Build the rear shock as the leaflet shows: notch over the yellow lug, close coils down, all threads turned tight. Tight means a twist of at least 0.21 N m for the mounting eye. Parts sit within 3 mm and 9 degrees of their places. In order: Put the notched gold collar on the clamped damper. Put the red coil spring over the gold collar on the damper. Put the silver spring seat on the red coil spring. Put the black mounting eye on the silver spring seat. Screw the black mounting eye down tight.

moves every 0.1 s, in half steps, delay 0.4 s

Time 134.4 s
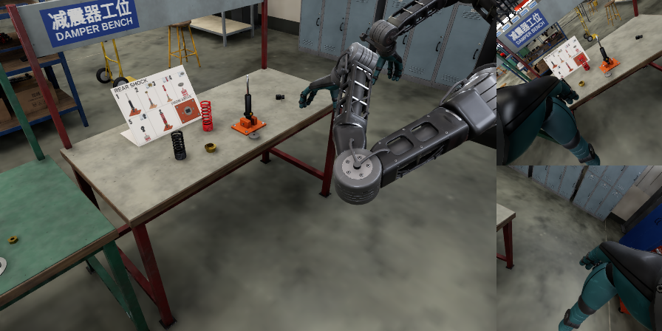C536 R625636573492600501582506557096t515488623i521606624m504606625r487607622e687552579 L548626498499600505570504429096t515512623i521394624m504394625r487393622e548615396

hold
B502500501
B508500504
B516500508
B525500512
B533500516
B541499519
B548498522
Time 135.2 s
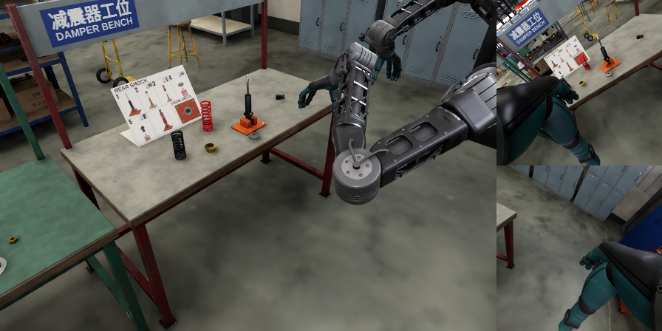C536 R622636573492600501582506558096t515488623i521606624m504606625r487607622e686552580 L547626499499600505571504429096t515512623i521394624m504394625r487393622e548615397

B554497525
B558496528
B563495530
B567493532
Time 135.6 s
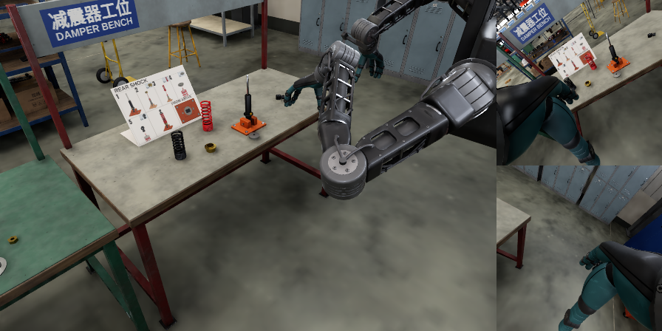C536 R606636582492600500579506562096t515488623i521606624m504606625r487607622e671552590 L535626504499600505574504433096t515512623i521394624m504394625r487393622e542615401

B569491533
B571489534
B571487534
B570486534
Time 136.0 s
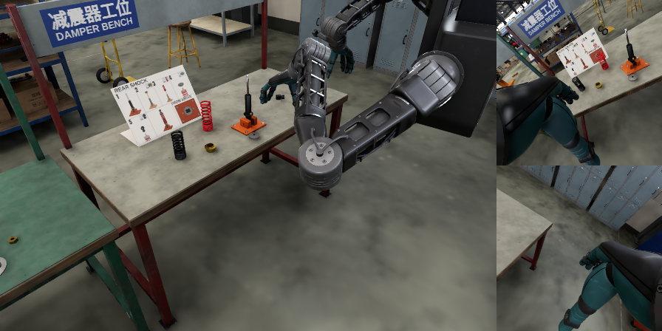C536 R579636596492600500573506568096t515488623i521606624m504606625r487607622e644552608 L515626511498600505579504439096t515512623i521394624m504394625r487393622e530615409

B568485533
B566483532
B562482531
B557482529
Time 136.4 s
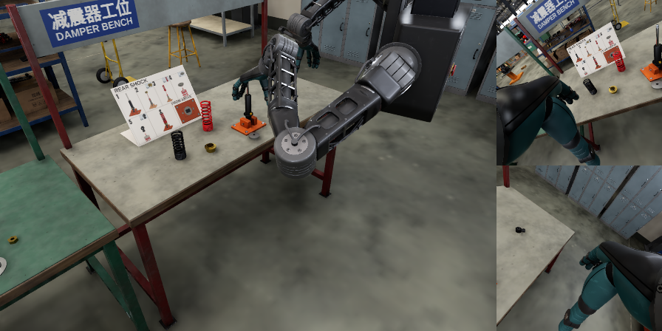C536 R548636611492600499566506575096t515488623i521606624m504606625r487607622e611552630 L492626521498600505585504448096t515512623i521394624m504394625r487393622e518615420

B551482526
B545484523
B539486520
B532487517
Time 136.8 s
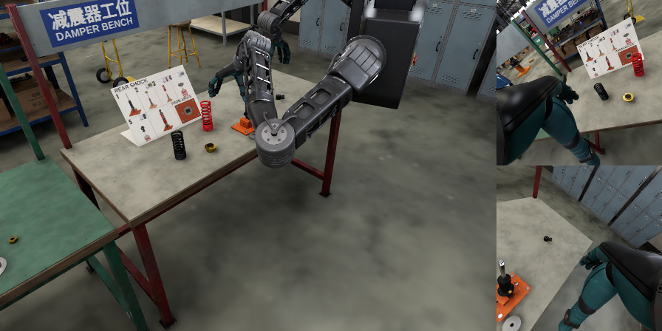C536 R519636625492600498559506581096t515488623i521606624m504606625r487607622e579552649 L471626529497600505590504456096t515512623i521394624m504394625r487393622e507615431

B525489513
B517493509
B509496505
hold
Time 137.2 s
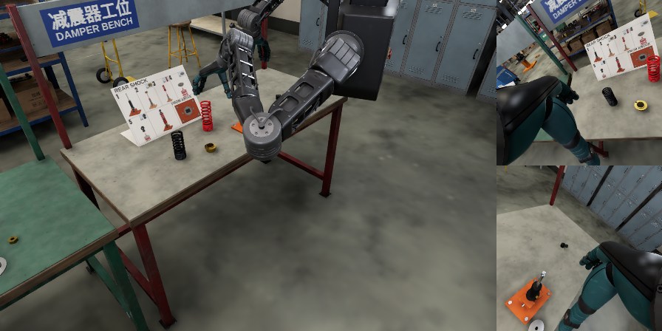C536 R499636633492600498553506585096t515488623i521606624m504606625r487607622e556552662 L458626535497600504592504462096t515512623i521394624m504394625r487393622e499615440

hold
hold
hold
hold
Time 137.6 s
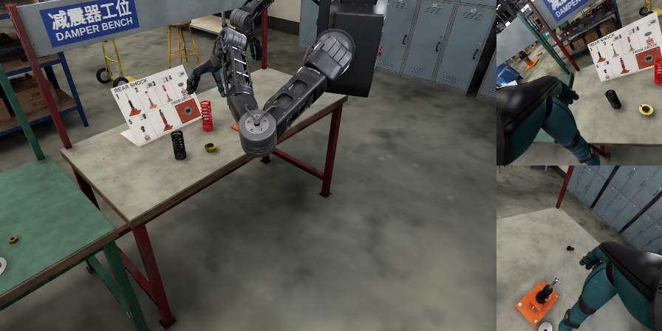C536 R492636636492600497551506586096t515488623i521606624m504606625r487607622e547552667 L454626537497600504593504464096t515512623i521394624m504394625r487393622e496615444

hold
hold
Rm500499500
Ri498500500m500488501r500494501
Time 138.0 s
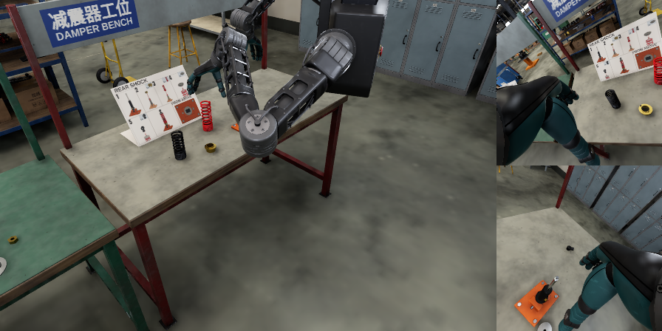C536 R493636636492600497551506586096t515488623i521606624m504606625r487607622e547552667 L454626537497600504593504464096t515512623i521394624m504394625r487393622e496615444

Ri496500500m500457488r500467498
Ri495500500m502442464r502438474
Rm502456455r502445453
Ri498500500m502480466r504471450
Rm501495485r501493473
Rm500498493
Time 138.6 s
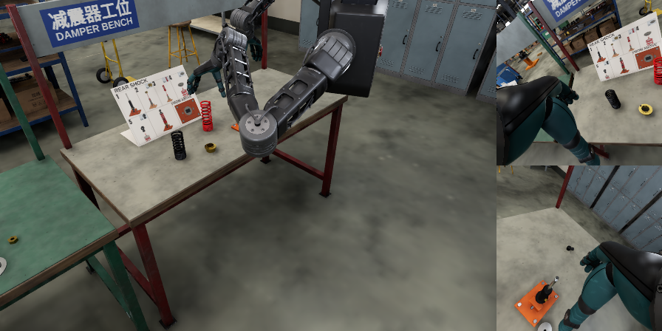C536 R493636636492600497551506586094t515488623i519606624m504589625r487596623e547552667 L454626537497600504593504464096t515512623i521394624m504394625r487393622e496615444

Rm500500495r500500495
hold
R497506494498502502500
R490516482493506505500
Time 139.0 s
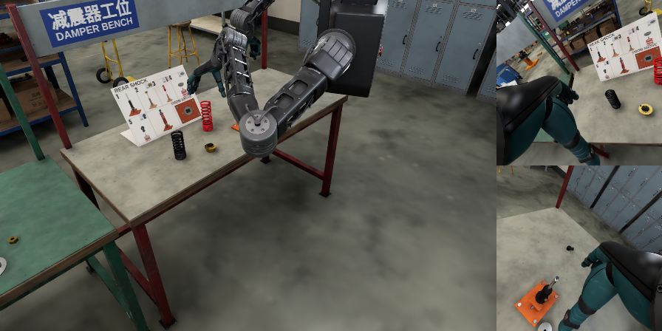C536 R493636636492600497551506586071t515488623i516605624m506544579r490540571e547552667 L454626537497600504593504464096t515512623i521394624m504394625r487393622e496615444

R484528468487512508500
R478538453480518513500
R472548438473524516500
R468556423470530516500e473534490
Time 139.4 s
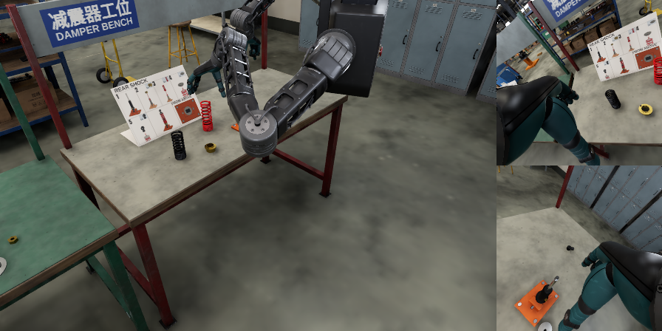C536 R492636635491600497551507585072t515488623i515606624m506544574r490540566e547553667 L454626537497600504593504464096t515512623i521394624m504394625r487393622e496615444

R467560406463538517500
R465562392457546516500
R462562382452556511500
R460558369447564507500
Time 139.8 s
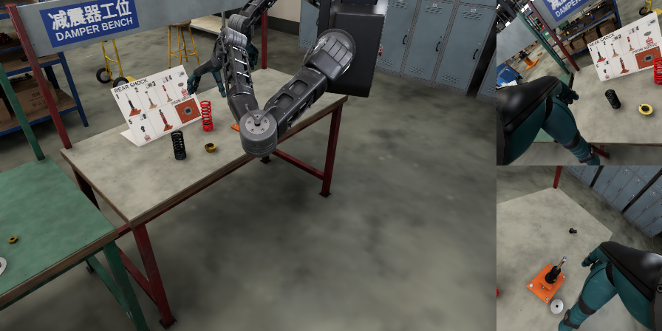C536 R487644625482597485561523576072t515488623i515606624m506544574r490540566e543558667 L454626537497600504593504464096t515512623i521394624m504394625r487393622e496615444

R461554361443572502500e471574480
R461546357438578495500
R457536357435584487500
R455528360433590476500
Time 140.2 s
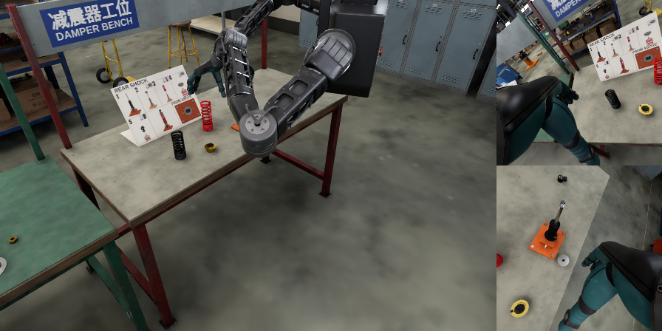C536 R479657603463587468577548542072t515488623i515606624m506544574r490540566e535570664 L454626537497600504593504464096t515512623i521394624m504394625r487393622e496615444

R454522368430592468500
R452516382429592460500e498602467
R450512398428592454500e505604464
R445510416427590447500e511598463
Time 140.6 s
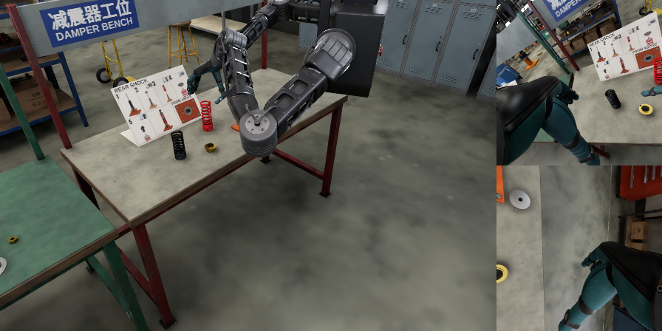C536 R469666573445573460583548473072t515488623i515606624m506544574r490540566e529587658 L454626537497600504593504464096t515512623i521394624m504394625r487393622e496615444

R445512434427586445500e516594460
R446518454429584446500e522590459
R450524471431580446500
R456530486433574448500
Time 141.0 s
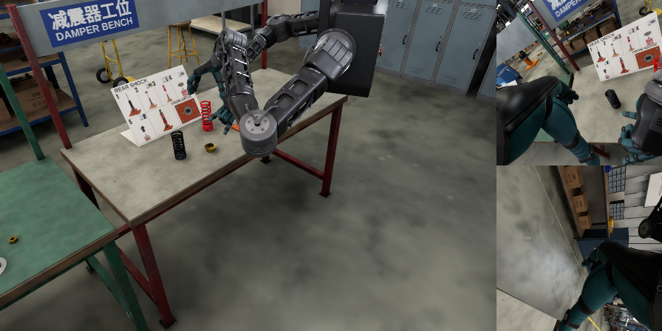C536 R458670547439571464548497412072t515488623i515606624m506544574r490540566e528607650 L454626537497600504593504464096t515512623i521394624m504394625r487393622e496615444

R462536499438568451500e532572460
R471542508444564456500e531560464
R476542513451558463500e529552466
R483542518458550468500e526544469
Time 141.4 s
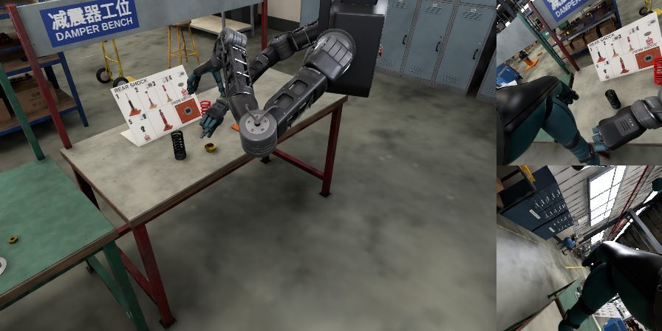C536 R447674536447575462479444419072t515488623i515606624m506544574r490540566e531624641 L454626537497600504593504464096t515512623i521394624m504394625r487393622e496615444

R490538517465542475500e524534473
R494534517473532480500e519526478
R496526512482524485500e514518484
R499516508489514492500e507510491
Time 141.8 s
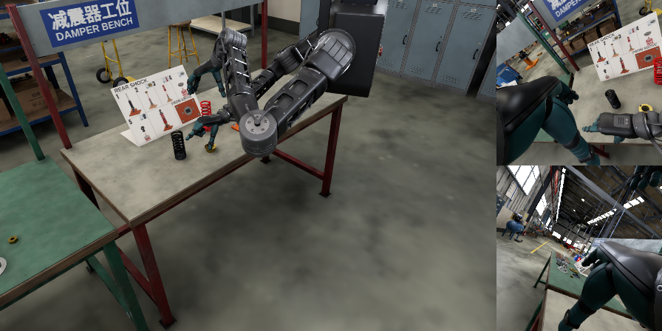C536 R441682537452574454431435468072t515488623i515606624m506544574r490540566e537637633 L454626537497600504593504464096t515512623i521394624m504394625r487393622e496615444

R500506502496506497500e503504496
hold
R500498500500500500500
hold
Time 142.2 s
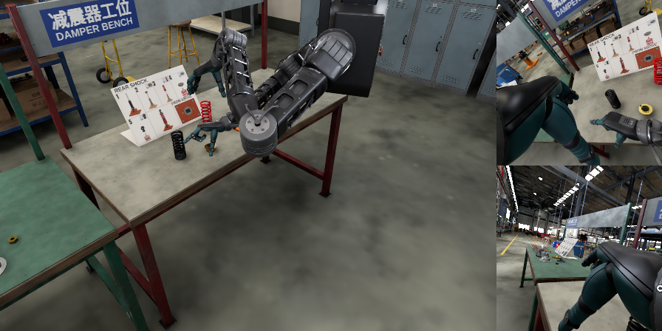C536 R439689540451572450417444500072t515488623i515606624m506544574r490540566e541643629 L454626537497600504593504464096t515512623i521394624m504394625r487393622e496615444

R500500502t500503501i500497501
R505502521499498490500t500512501i500489501
R512506546499498476500i500489501
R520506575497504465500t500506500
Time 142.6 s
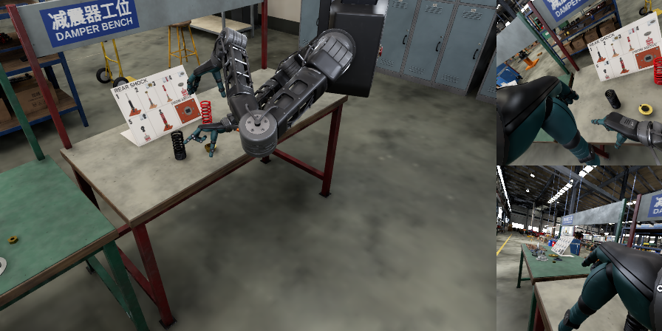C536 R439690541451571450417445503072t515488623i515606624m506544574r490540566e541644628 L454626537497600504593504464096t515512623i521394624m504394625r487393622e496615444

R530508591495514461500t500503500i500497500e488438589
R537510596493524463500t500502500
R537510594491534466500
R533512581492538473500e528494548
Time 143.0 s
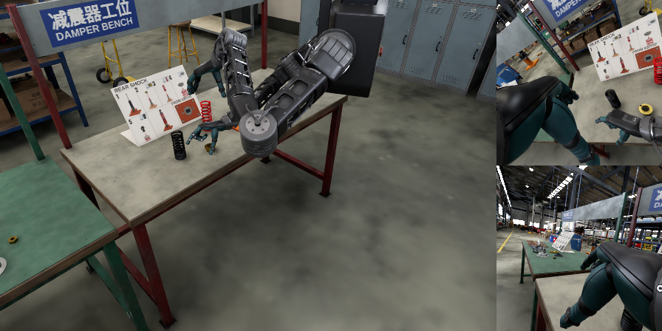C536 R441690545457575449412452503057t515498625i516595625m506544574r490540566e540640634 L454626537497600504593504464096t515512623i521394624m504394625r487393622e496615444

R527512568493540479500e526504532
R523516564490550484500e530522514
R525522566490562486500e534534503
R524526562489570488500e529542484
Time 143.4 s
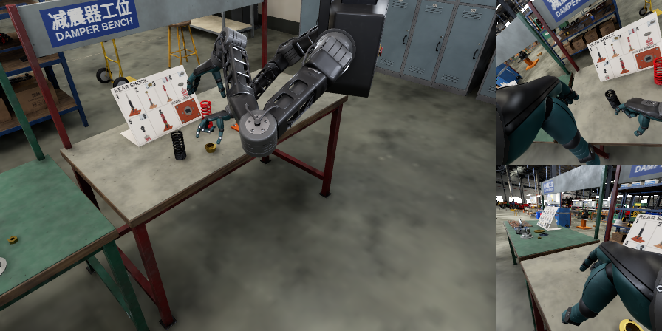C536 R448693565469582451405477521052t515501624i516593625m506544574r490540566e541632651 L454626537497600504593504464096t515512623i521394624m504394625r487393622e496615444

R517526555491574493500e521544467
R510530544493576495500e509544447
R503532533494576497500e498540431
R498534526496574499500e490536416
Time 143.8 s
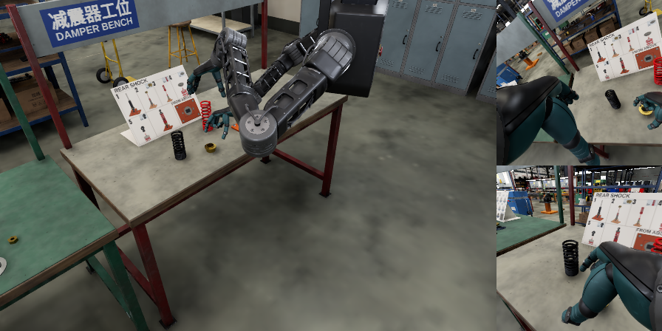C536 R454696580463582457417491555052t515501624i516593625m506544574r490540566e548636655 L454626537497600504593504464096t515512623i521394624m504394625r487393622e496615444

R495534520498574500500e483528405
R494530513498564500500e478518408
R493524505500550500500e479508422
R495514503502528500500e487502452
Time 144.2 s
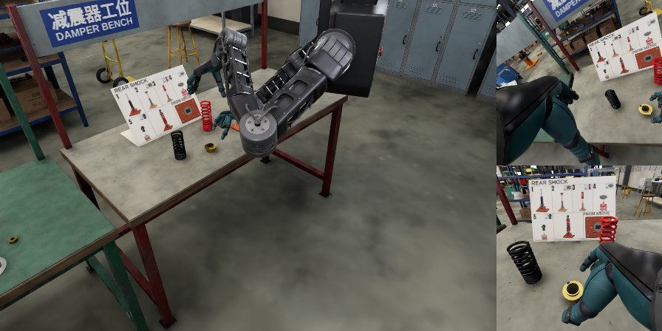C536 R456702591448582476457499590052t515501624i516592625m506544574r490540566e551644645 L454626537497600504593504464096t515512623i521394624m504394625r487393622e496615444

hold
R500500502500502500500
hold
R498502498
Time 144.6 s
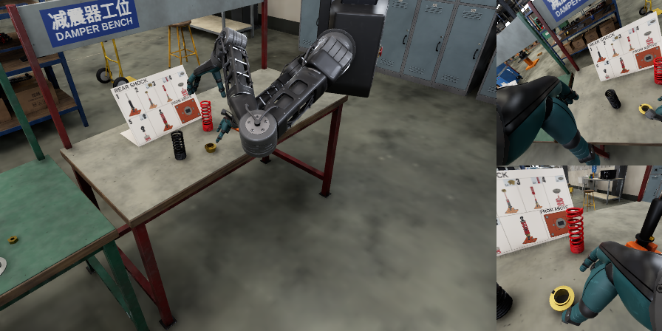C536 R455708595443582500502501600052t515501624i516592625m506544574r490540566e547648628 L454626537497600504593504464096t515512623i521394624m504394625r487393622e496615444

R490518499
R478538499e482490469
R470550498e471480460
R466550499t500504500i500496500e471480449
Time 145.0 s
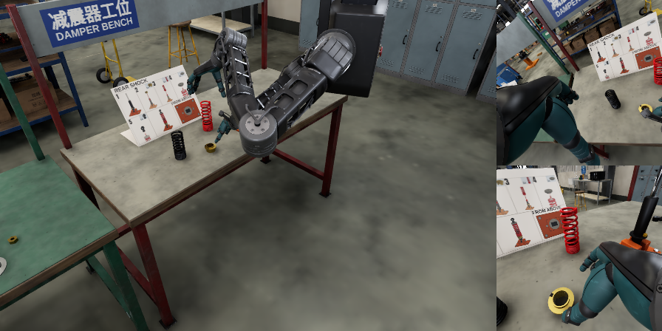C536 R455709595443582503506500600052t515501624i516592625m506544574r490540566e546648626 L454626537497600504593504464096t515512623i521394624m504394625r487393622e496615444

R471544502500502500500t500505500i500494500e479486447
R478534501t500505500i500494500
R488520500t500505500i500494500
Rt500505500i500494500
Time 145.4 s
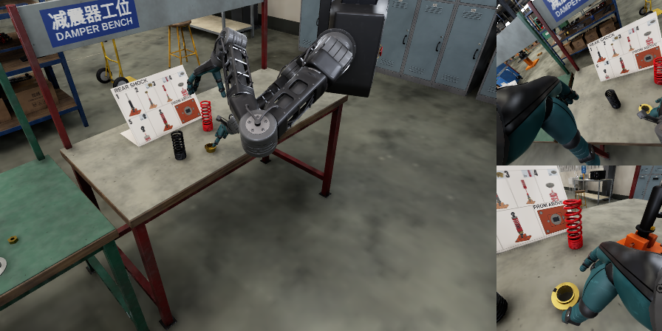C536 R451716595443582503506500600052t515501624i516592625m506544574r490540566e543646620 L454626537497600504593504464096t515512623i521394624m504394625r487393622e496615444

Rt500505500i500494500
Rt500504500i500495500
Rt500504500i500495500
Rt500499500i500495500
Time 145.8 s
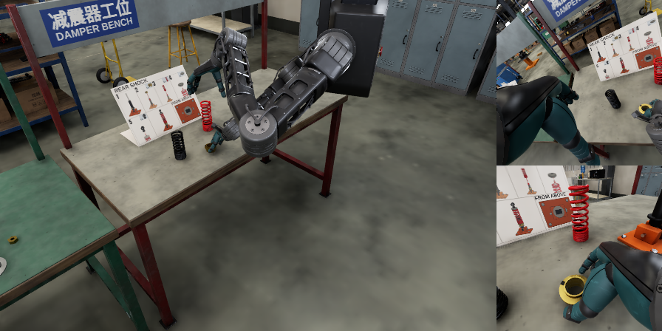C536 R446723595443582504507500600043t515507624i516586625m506544574r490540566e539644610 L454626537497600504593504464096t515512623i521394624m504394625r487393622e496615444

Rt499500500i499500500
Rt500505500i500496500m500500499r500500499
Rt500508500i500495500m500500497r500500497
Rt501508500i501494500
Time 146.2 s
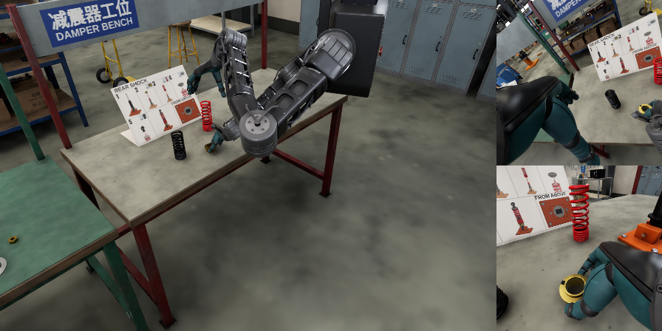C536 R446723596443582504507500600035t515510624i516578625m506544574r490540566e539644610 L454626537497600504593504464096t515512623i521394624m504394625r487393622e496615444

Rt500508499i500493499m500500497r500500497
Rm500500497r500500497
Rm500500497
Rm500500497r500500497
hold
Rm500500497r500501498
hold
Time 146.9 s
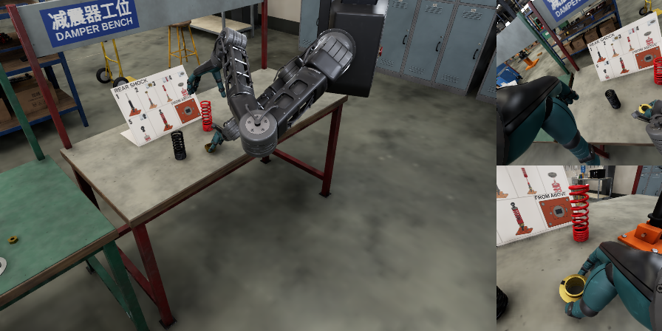C536 R446723595443582504507500600033t515512624i515577625m506544570r490541562e539644610 L454626537497600504593504464096t515512623i521394624m504394625r487393622e496615444

hold
R500474502500490500500
R501446504500480500500
R504424515500470500500
R508416517500460502500e521490624
R513408524500452502500e525474637
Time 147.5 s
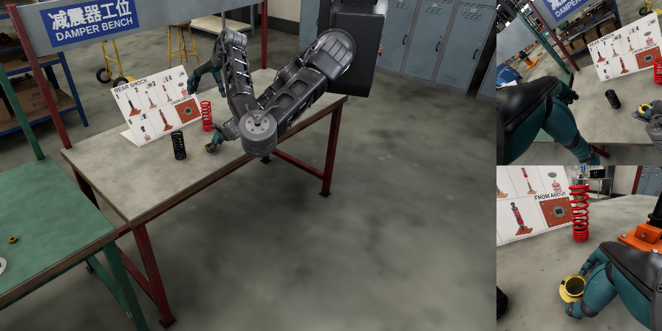C536 R446723595443582504507500600033t515512624i515577625m506544566r490541558e539644610 L454626537497600504593504464096t515512623i521394624m504394625r487393622e496615444

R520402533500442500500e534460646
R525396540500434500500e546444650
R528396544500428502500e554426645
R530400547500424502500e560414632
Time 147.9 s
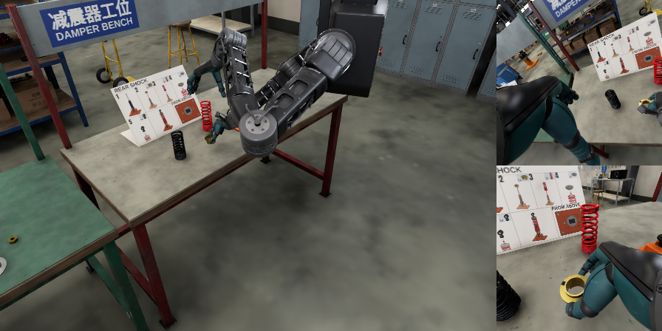C536 R447709597443582492486500599033t514512624i514577625m506544565r490542558e543644632 L454626537497600504593504464096t515512623i521394624m504394625r487393622e496615444

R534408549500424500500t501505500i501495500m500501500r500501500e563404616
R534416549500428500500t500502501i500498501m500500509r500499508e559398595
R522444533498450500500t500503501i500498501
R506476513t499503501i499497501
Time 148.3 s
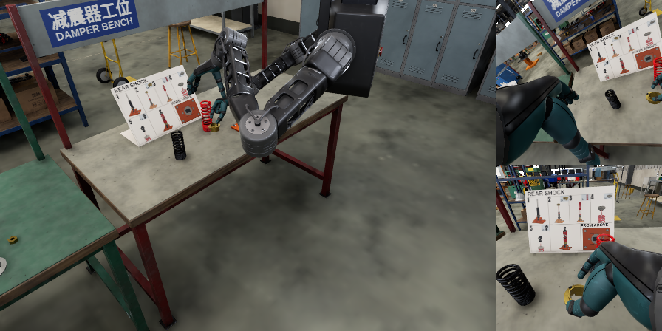C536 R453688604453582468444500583025t515517624i515572625m506544565r490542558e552633662 L454626537497600504593504464096t515512623i521394624m504394625r487393622e496615444

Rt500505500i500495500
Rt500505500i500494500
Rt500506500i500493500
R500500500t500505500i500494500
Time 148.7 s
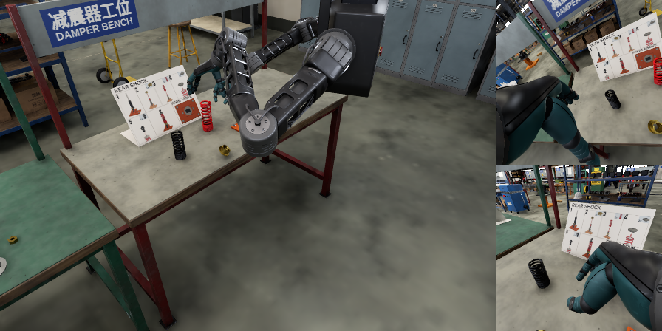C536 R460672613473582450412500548020t515521624i515569625m506543572r490540564e564614681 L454626537497600505593504464096t515512623i521394624m504394625r487393622e496615444

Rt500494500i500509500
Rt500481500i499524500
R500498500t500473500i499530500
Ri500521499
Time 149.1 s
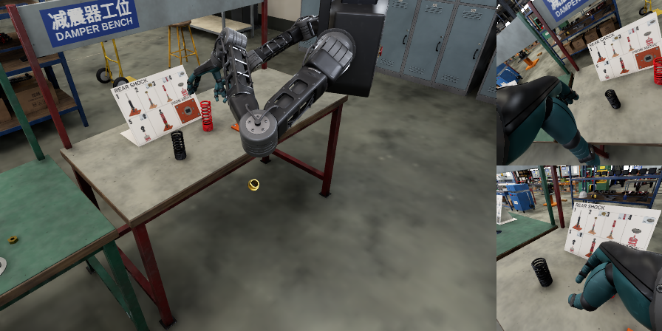C536 R460671612474582449411501546011t515527625i515563626m506544574r490541566e564614682 L454626537497600504593504464096t515512623i521394624m504394625r487393622e496615444

hold
hold
Ri500501500
hold
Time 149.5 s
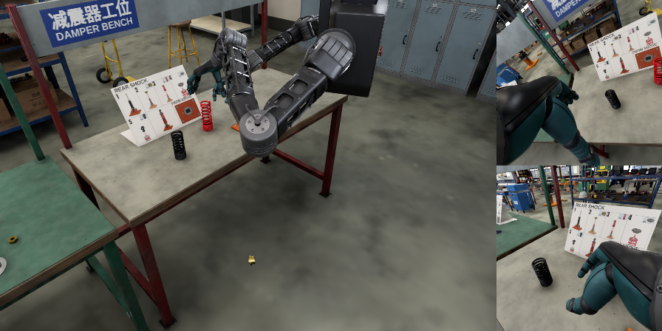C536 R460671612474582449411501546036t515512625i515582626m506544574r490541566e564614682 L454626537497600504593504464096t515512623i521394624m504394625r487393622e496615444

hold
hold
hold
hold
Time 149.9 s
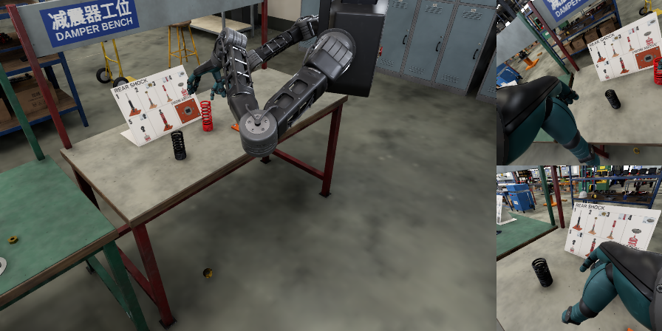C536 R460671612474582449411501546052t515501625i515592625m506544574r490541566e564614682 L454626537497600504593504464096t515512623i521394624m504394625r487393622e496615444

hold
hold
hold
hold
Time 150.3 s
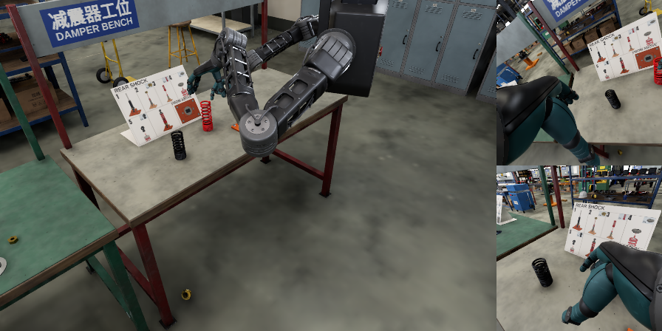C536 R460671612474582449411501546052t515501625i515592625m506544574r490541566e564614682 L454626537497600504593504464096t515512623i521394624m504394625r487393622e496615444

hold
hold
hold
hold
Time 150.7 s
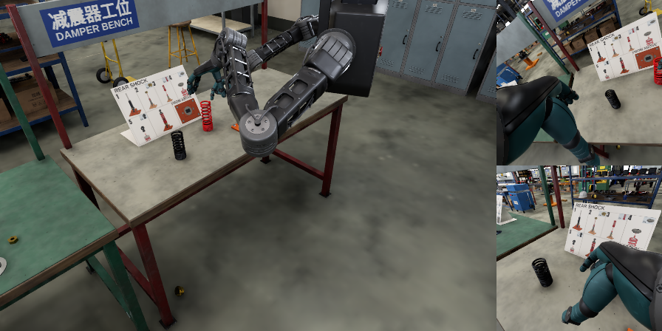C536 R460671612474582449411501546052t515501625i515592625m506544574r490541566e564614682 L454626537497600504593504464096t515512623i521394624m504394625r487393622e496615444

hold
hold
R519512491502496498500
R541528480502492498500
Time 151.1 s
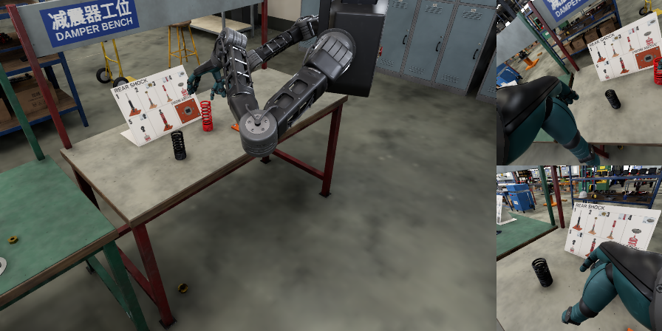C536 R460671612474582449411501546052t515501625i515592625m506544574r490541566e564614682 L454626537497600504593504464096t515512623i521394624m504394625r487393622e496615444

R563544468505488497500
R574552462505486495500
R580556461505486495500e526520502
R584558461505486495500e526518502
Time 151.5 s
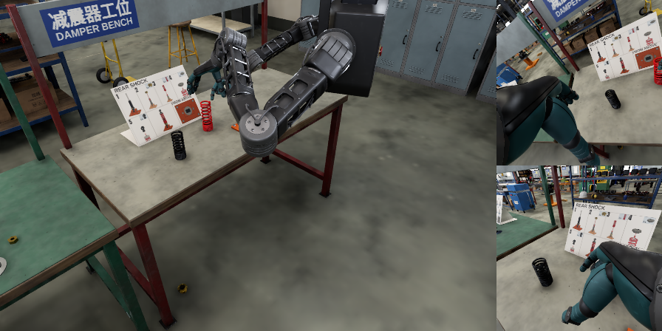C536 R461672611475582449411501545052t515501625i515592625m506544574r490541566e564614682 L454626537497600504593504464096t515512623i521394624m504394625r487393622e496615444

R584558463505486497500e528522500
R584560463505486497500e529526496
R584560463505486495500e527528494
R584560465507486495500e527528494
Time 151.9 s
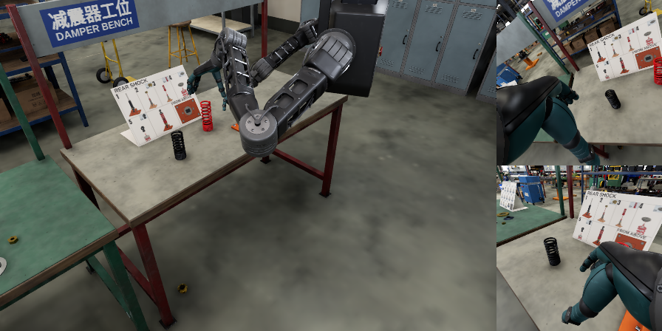C536 R476682604482585450407502536052t515501625i515592625m506544574r490541566e570618682 L454626537497600504593504464096t515512623i521394624m504394625r487393622e496615444

R586560466506486497500e527528492
R586560466505488497500e528528490
R586560466505488497500e526528487
R583562467506486497500
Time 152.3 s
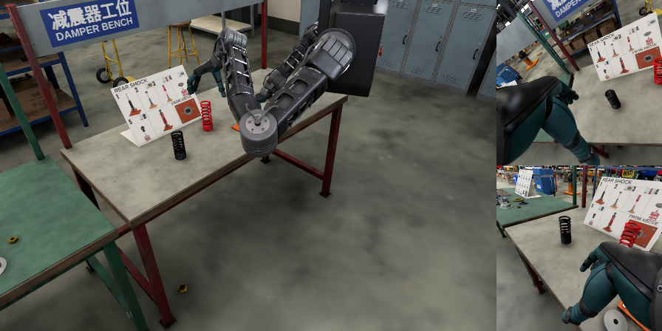C536 R495695596490587451404504527052t515501625i515592625m506544574r490541566e576624681 L454626537497600504593504464096t515512623i521394624m504394625r487393622e496615444

R583562467506486497500
R585560467505486497500
R585560469506484497500e521528483
R587562470507484495500e517528482
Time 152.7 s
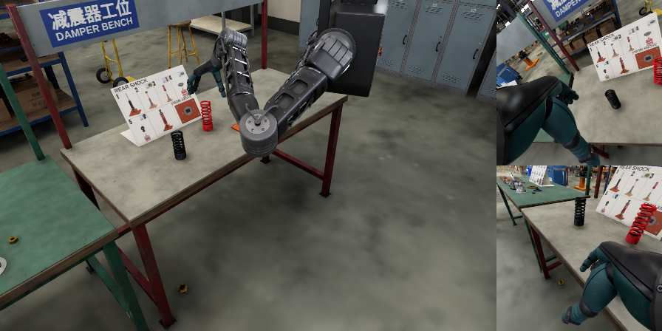C536 R513707588497589455402505518052t515501625i515592625m506544574r490541566e582630679 L454626537497600504593504464096t515512623i521394624m504394625r487393622e496615444

R585560469506484497500e517528478
R585560469506484497500e519528476
R585558469508482497500e516528474
R581554473508482497500e513528476
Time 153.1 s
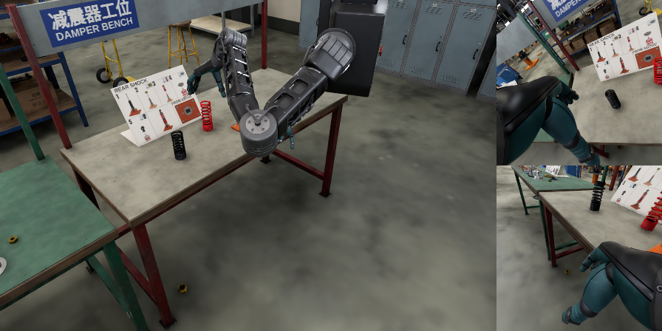C536 R532720582503591459400507507052t515501625i515592625m506544574r490541566e587636676 L454626537497600504593504464096t515512623i521394624m504394625r487393622e496615444

R568544477508482497500e507522479
R551532485506486497500
R525516491504492499500
hold
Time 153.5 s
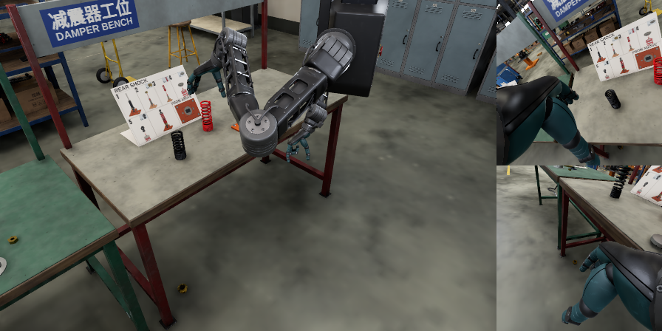C536 R550733575510593464401509495052t515501625i515592625m506544574r490541566e591642671 L454626537497600504593504464096t515512623i521394624m504394625r487393622e496615444

hold
hold
hold
B502499493
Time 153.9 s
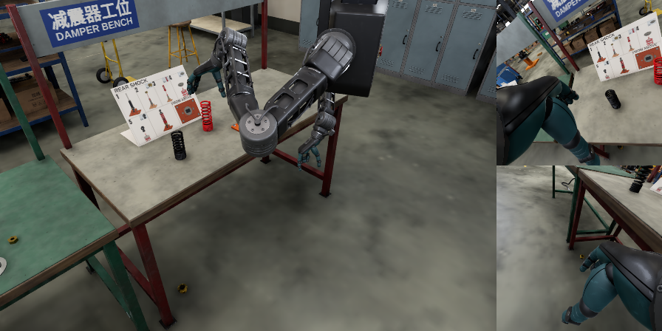C536 R561740571515594470402511486052t515501625i515592625m506544574r490541566e593646667 L454626537497600504593504464096t515512623i521394624m504394625r487393622e496615444

B506497481
B511495467
B516494454
B519493443
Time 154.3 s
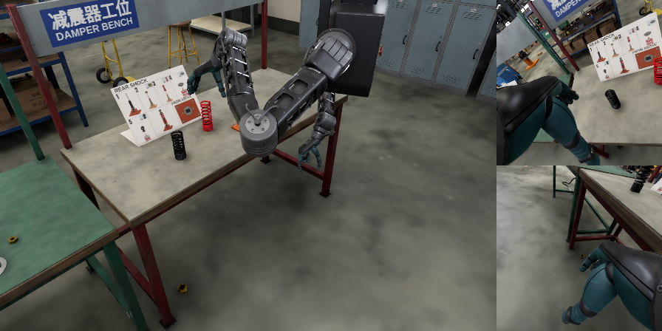C536 R561740572515594470402511485052t515501625i515592625m506544574r490541566e592646667 L454626537497600504593504464096t515512623i521394624m504394625r487393622e496615444

B522492435
B525492428
B527493424
B528495423
